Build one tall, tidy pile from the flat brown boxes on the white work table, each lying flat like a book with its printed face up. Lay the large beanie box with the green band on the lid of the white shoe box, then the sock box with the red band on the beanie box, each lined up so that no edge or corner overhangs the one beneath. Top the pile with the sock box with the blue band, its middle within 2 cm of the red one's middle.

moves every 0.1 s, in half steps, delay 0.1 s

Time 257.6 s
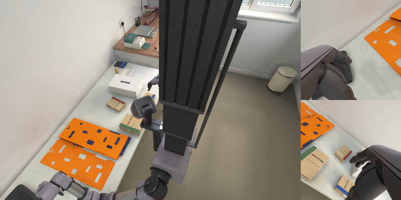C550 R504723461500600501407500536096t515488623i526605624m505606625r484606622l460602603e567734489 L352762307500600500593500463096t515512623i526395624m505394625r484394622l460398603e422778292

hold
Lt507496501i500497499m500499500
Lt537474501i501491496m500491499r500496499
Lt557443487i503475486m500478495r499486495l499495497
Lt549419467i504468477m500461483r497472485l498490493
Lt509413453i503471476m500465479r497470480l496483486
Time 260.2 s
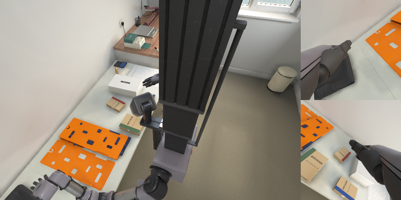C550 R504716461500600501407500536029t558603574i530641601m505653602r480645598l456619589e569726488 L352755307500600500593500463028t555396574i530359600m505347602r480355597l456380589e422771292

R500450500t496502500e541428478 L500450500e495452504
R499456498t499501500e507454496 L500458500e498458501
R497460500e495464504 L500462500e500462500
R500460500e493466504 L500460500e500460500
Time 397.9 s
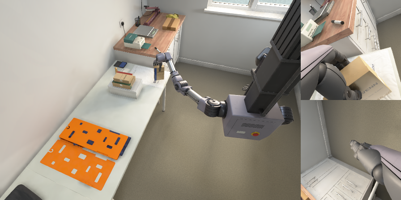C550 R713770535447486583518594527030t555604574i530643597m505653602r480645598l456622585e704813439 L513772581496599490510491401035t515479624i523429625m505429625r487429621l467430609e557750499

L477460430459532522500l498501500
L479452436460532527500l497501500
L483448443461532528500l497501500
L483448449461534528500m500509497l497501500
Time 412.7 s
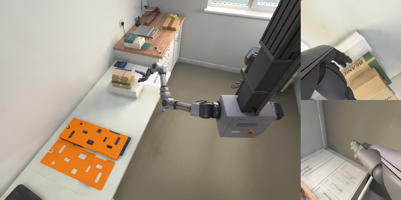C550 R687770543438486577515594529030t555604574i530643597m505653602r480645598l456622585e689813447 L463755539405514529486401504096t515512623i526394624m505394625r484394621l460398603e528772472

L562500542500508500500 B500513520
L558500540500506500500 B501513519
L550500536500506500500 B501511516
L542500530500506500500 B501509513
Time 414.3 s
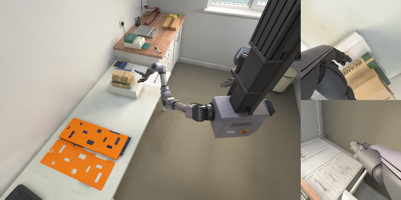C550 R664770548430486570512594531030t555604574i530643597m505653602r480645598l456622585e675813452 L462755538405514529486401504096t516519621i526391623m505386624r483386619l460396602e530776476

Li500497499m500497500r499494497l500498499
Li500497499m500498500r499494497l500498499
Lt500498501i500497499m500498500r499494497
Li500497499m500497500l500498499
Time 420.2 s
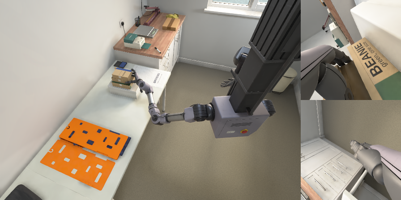C550 R664770548430486570512594531030t555604574i530643597m505653602r480645598l456622585e675813452 L440767546405514529471500404096t513518620i525400625m505401627r482373613l458387595e507781438

L502500499i500503500m500502499
L503500497t501498501i500503500m500500499
L506500498i500502500m500499499
L507500496i500503500m500500499
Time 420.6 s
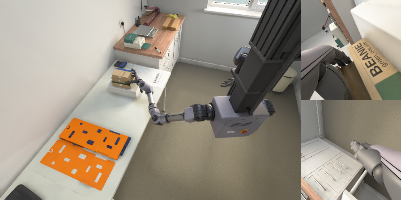C550 R664770548430486570512594531030t555604574i530643597m505653602r480645598l456622585e675813452 L441767546405514529471500404096t513519620i525403625m505402626r482373613l458387595e507781437

L509500498i500505500m500501499
L509500498
L509500498
L507500496
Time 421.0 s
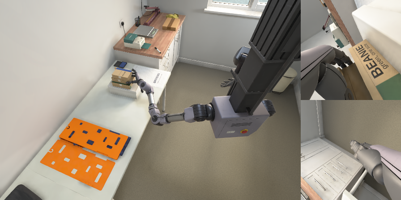C550 R664770548430486570512594531030t555604574i530643597m505653602r480645598l456622585e675813452 L442767545405514529471500404096t514519620i525404625m505402625r482373613l458387595e507781436

hold
L502500499t499499500i500503501m500501500
hold
hold
L509500498i500502501
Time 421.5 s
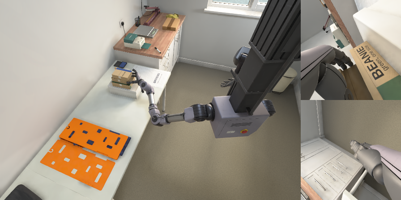C550 R664770548430486570512594531030t555604574i530643597m505653602r480645598l456622585e675813452 L443767545405514529471500404096t513517620i525406625m505403625r482373613l458387595e507781435

L520500493
L544500486i500500501
L564496482i500498499
L574492479i500498499
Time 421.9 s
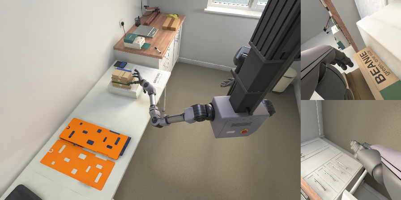C550 R664770548430486570512594531030t555604574i530643597m505653602r480645598l456622585e675813452 L450766543405514529471500404096t513517620i525406626m505403625r482373613l458387595e506782432

L570486480
L551486485i500499500
L528490492
hold
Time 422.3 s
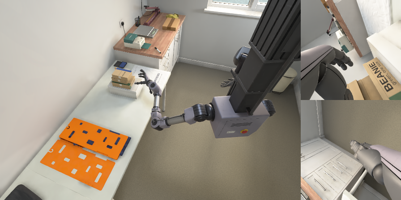C550 R664770548430486570512594531030t555604574i530643597m505653602r480645598l456622585e675813452 L463764539405514529471500404096t513517620i525405626m505403625r482373613l458387595e506782427

L503498500
hold
hold
Lt505498502i500497499
Lt535476504i501486496m500491501r500498499
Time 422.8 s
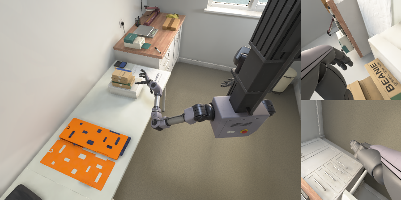C550 R664770548430486570512594531030t555604574i530643597m505653602r480645598l456622585e675813452 L464764539405514529471500404096t513517620i525404626m505403625r482373613l458387595e506783427

Lt559444492i503472489m500475498r499493496l500498498
Lt555416471i504464480m500457487r499490492l499495495
Lt516409455i504469477m500460482r499487489l499495495
Lt482431461i502481483m500475485r499489489l499495495
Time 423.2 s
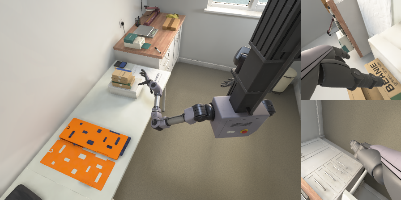C550 R664770548430486570512594531030t555604574i530643597m505653602r480645598l456622585e675813452 L464764539405514529471500404074t574466613i528376615m505376622r481367609l457385593e506783427

Lt475463479m500489491r499493493l499495494
Lt487489494i500497497m500493493
Lt496497499
L500498500502500499500
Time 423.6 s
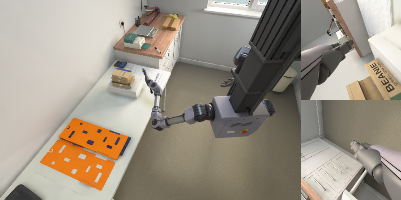C550 R664770548430486570512594531030t555604574i530643597m505653602r480645598l456622585e675813452 L464764539405514529471500404029t558398575i530357598m505350605r480356598l456379586e506783427

L503496500502500496500t496498499
L511490507501496489500t497499500
L522480513502492477500t498499500
L535472523503490463500
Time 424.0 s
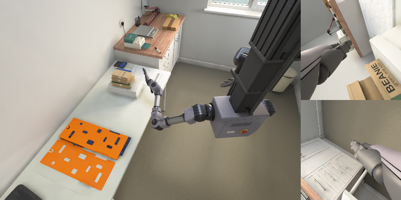C550 R664770547430486570512594531030t555604574i530643597m505653602r480645598l456622585e675813452 L465763539406518528472502404029t556396574i530357597m505347602r480356598l456378585e507783429

L548468528502490453500
L552466529503492448500t501500500
L549468529501492446500
L543468529500492445500t499500500
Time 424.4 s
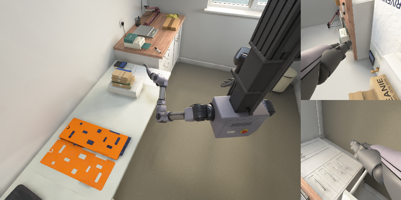C550 R664770548430486571512594531030t555604574i530643597m505653602r480645598l456622585e675813452 L474757545415547522481511403029t556396574i530357597m505347602r480356598l456378585e516786449

L538470526500490445500t497499500
L534472524500488445500
L532474522500486445500t499499500
L531474521498486446500t501500500
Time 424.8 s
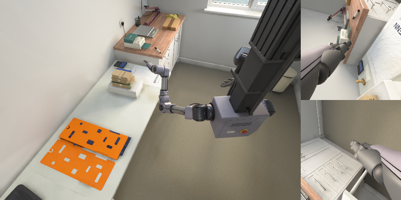C550 R664770548430486571512594531030t555604574i530643597m505653602r480645598l456622585e675813452 L484752550439578517494517402029t554396574i530357597m505347602r480356598l456378585e523778468

L531472521497486444500
L528472521496486446500t501500500
L530474522494486447500t501501500
L531476521494486447500t501501500
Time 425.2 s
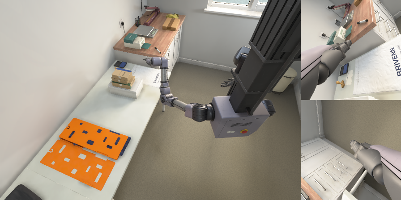C550 R664770548430486571512594531030t555604574i530643597m505653602r480645598l456622585e675813452 L492747555475596511511514402029t556396574i530357597m505347602r480356598l456378585e527765480

L532474522494486447500t499500500
L532474522493486446500t498499500
L532476522491486447500t498499500
L535476523490486448500
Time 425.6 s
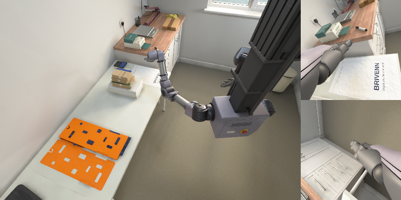C550 R664770548430486570512594531030t555604574i530643597m505653602r480645598l456622585e675813452 L501742560515599505525501403029t556397574i530357597m505347602r480356598l456378585e528752486

L535476523487486448500
L537476521487486448500
L537476521485484449500
L537476518484484451500
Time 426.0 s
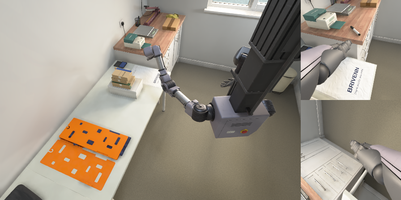C550 R664770548430486570512594531030t555604574i530643597m505653602r480645598l456622585e675813452 L510736564552585499531480407029t555396574i530357597m505347602r480356598l456378585e530740489

L538472517484486451500
L537472516482486452500
L536472514480486452500
L530474511482488457500
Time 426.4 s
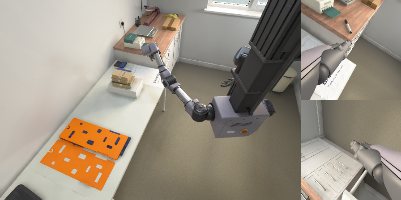C550 R664770548430486570512594531030t555604574i530643597m505653602r480645598l456622585e675813452 L520729568580560497529457415029t555396574i530357597m505347602r480356598l456378585e531729490

L525480508485492468500
L517486504489494478500
L510492502494496490500
L503496500497498497500
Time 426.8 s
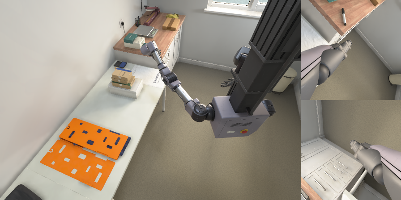C550 R664770548430486570512594531030t555604574i530643597m505653602r480645598l456622585e675813452 L526724570593537497521440423029t555396574i530357597m505347602r480356598l456378585e531722490

L500500500
hold
hold
hold
B500505501
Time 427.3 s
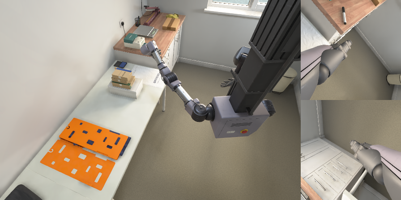C550 R664770548430486570512594531030t555604574i530643597m505653602r480645598l456622585e675813452 L526723570594535497521439424029t555396574i530357597m505347602r480356598l456378585e532722490

B499514502
B499524504
L494498500 B498534505
B497543506
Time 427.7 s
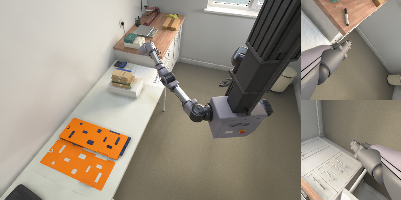C550 R658770547430486570512594531030t555604574i530643597m505653602r480645598l456622585e670813452 L520724569594535498521439424029t555396574i530357597m505347602r480356598l456378585e526722489

B497550507
B497555509
B497560509
B496564510
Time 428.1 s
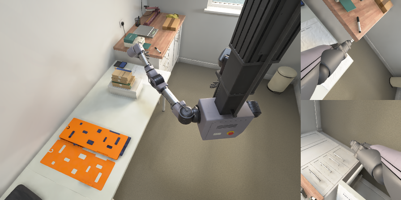C550 R634770545428486568511594531030t555604574i530643597m505653602r480645598l456622585e648813450 L495723564594535500523439424029t555396574i530357597m505347602r480356598l456378585e503722484

B496567510
B496567510
B496567510
B496565510
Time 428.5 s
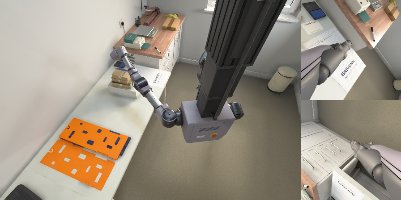C550 R601770542426486566510594531030t555604574i530643597m505653602r480645598l456622585e618813447 L462723556593535503525439425029t555396574i530357597m505347602r480356598l456378585e472722477

B496562510
B497555509
B497549507
B498541506
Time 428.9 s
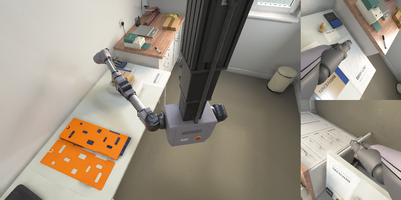C550 R570770538424486564509594532030t555604574i530643597m505653602r480645598l456622585e589813444 L430723548593535506528439426029t555396574i530357597m505347602r480356598l456378585e443722469

B498533505
B499524504
B499514502
hold
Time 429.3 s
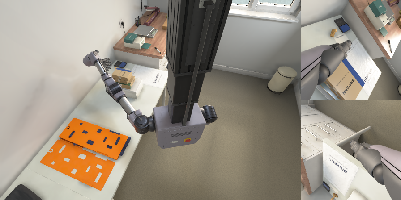C550 R552770535424486563509594532030t555604574i530643597m505653602r480645598l456622585e574813441 L413723543593535507529439426029t555396574i530357597m505347602r480356598l456378585e427722464

hold
hold
hold
hold
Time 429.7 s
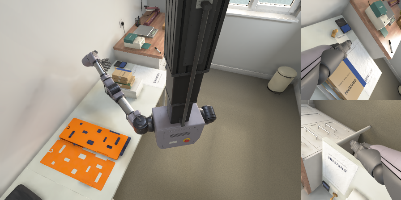C550 R552770535423486563509594532030t555604574i530643597m505653602r480645598l456622585e573813441 L412723542593535507529439426029t555396574i530357597m505347602r480356598l456378585e426722464

L500504500
L500510500
L500526500
L500540500
